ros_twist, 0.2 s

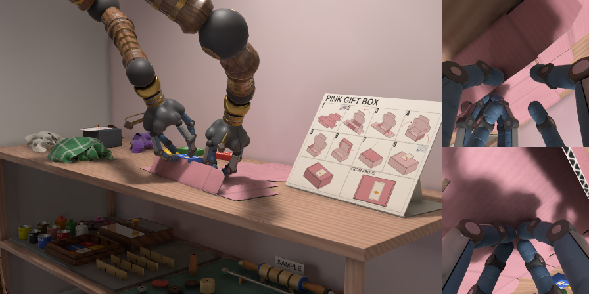R 664 -13 22, 0 41 -91, -1 91 41, 10, tips 0 -13 176, 17 0 179, 0 17 179, -17 0 179. L 586 75 86, 52 9 -85, -18 98 0, 59, tips 0 39 179, 33 -1 177, 0 -39 179, -39 0 179. Base. Camera -323 -1514 373, 55 82 -15, 83 -55 0

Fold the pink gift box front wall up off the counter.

right_twist: {linear: {x: 0.000, y: 0.000, z: 0.000}, angular: {x: 0.00, y: 0.00, z: 0.00}}
right_gripper: {position: 0.049}
right_thumb: {thumb_x: 0.000, thumb_y: 0.000, thumb_z: 0.000}
right_index: {index_x: 0.000, index_y: 0.000, index_z: 0.000}
right_middle: {middle_x: 0.000, middle_y: 0.000, middle_z: 0.000}
right_ring: {ring_x: 0.000, ring_y: 0.000, ring_z: 0.000}
left_twist: {linear: {x: -0.116, y: -0.002, z: 0.010}, angular: {x: 0.02, y: -0.09, z: 0.03}}
left_gripper: {position: 0.059}
left_thumb: {thumb_x: 0.000, thumb_y: 0.000, thumb_z: 0.000}
left_index: {index_x: 0.012, index_y: 0.002, index_z: 0.005}
left_middle: {middle_x: 0.000, middle_y: 0.000, middle_z: 0.000}
left_ring: {ring_x: 0.000, ring_y: 0.000, ring_z: 0.000}
cmd_vel: {linear: {x: 0.000, y: 0.000}, angular: {z: 0.00}}
